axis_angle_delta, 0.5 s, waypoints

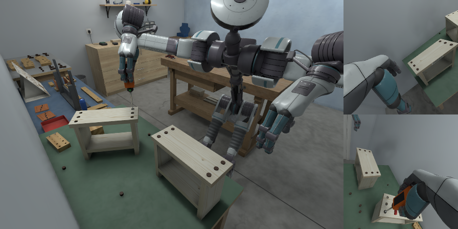R 591 -246 381, 6 -3 -100, 86 51 4, 36, tips 8 31 151, 31 84 154, 8 92 155. L 565 339 334, 0 -1 -100, -97 25 0, 100, tips 21 3 153, 30 -118 155, 6 -118 154. Base. Camera 1047 360 646, -65 -54 -53, -64 77 0

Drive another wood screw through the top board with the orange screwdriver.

right position: 0.0 0.0 -0.4; rotation: -0.59 -0.79 0.16 0.1; gripper: 2.1; thumb: 0.4 2.0 -0.4; index: -0.1 -1.0 -0.2; middle: 0.0 -1.0 -0.3
left position: 0.0 0.0 0.0; gripper: 10.0; thumb: 0.0 0.0 0.0; index: 0.0 0.0 0.0; middle: 0.0 0.0 0.0
base: 0.0 0.0 0.0
